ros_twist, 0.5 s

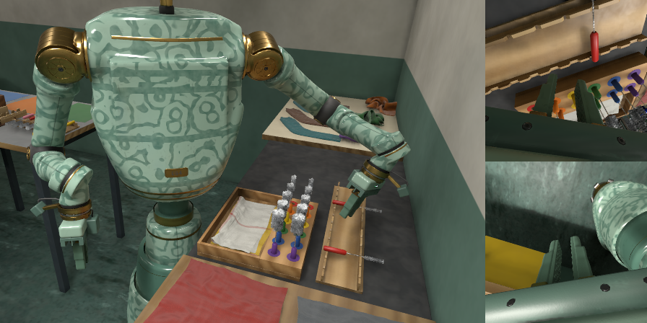R 247 -237 46, 13 -2 -99, -99 9 -13, 15. L 267 448 107, -7 -37 -93, 48 -83 30, 26. Base. Camera 987 -77 646, -86 26 -43, 27 96 5

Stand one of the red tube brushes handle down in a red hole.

right_twist: {linear: {x: 0.000, y: 0.000, z: 0.000}, angular: {x: 0.00, y: 0.00, z: 0.00}}
right_gripper: {position: 0.015}
left_twist: {linear: {x: 0.077, y: -0.044, z: -0.024}, angular: {x: -0.03, y: 0.45, z: 0.36}}
left_gripper: {position: 0.026}
cmd_vel: {linear: {x: 0.000, y: 0.000}, angular: {z: 0.000}}
